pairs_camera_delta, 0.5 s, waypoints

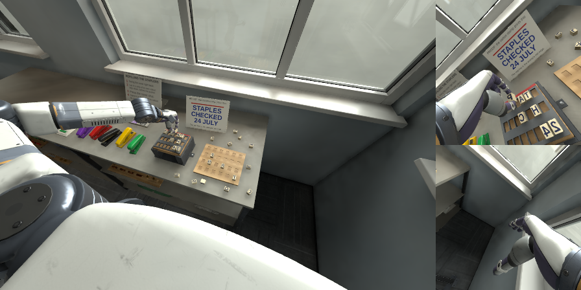R 548 204 310, 0 60 80, 38 -74 56, 96, tips 15 -12 123, 21 106 124, 4 106 125, -13 107 122, -28 104 102. L -219 -82 734, 1 60 80, -33 76 -56, 8, tips 15 -32 125, 15 -65 126, 7 -44 66, -10 -41 59, -22 -41 53. Base. Head 22 53. Camera 675, 0 -60 -80

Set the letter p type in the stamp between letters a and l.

R: position x=+1 y=+0 z=+1 rotation rx=-0.1 ry=+0.0 rz=+0.0 | L: position x=-5 y=+7 z=+9 rotation rx=-0.5 ry=-1.0 rz=-0.5 grip=-8 thumb thumb_x=+1 thumb_y=-5 thumb_z=-2 index index_x=+0 index_y=+6 index_z=-2 middle middle_x=+0 middle_y=+0 middle_z=+0 ring ring_x=+0 ring_y=+0 ring_z=+0 little little_x=+0 little_y=+0 little_z=+0 | base forward=+0 left=+0 turn_left=+0.0
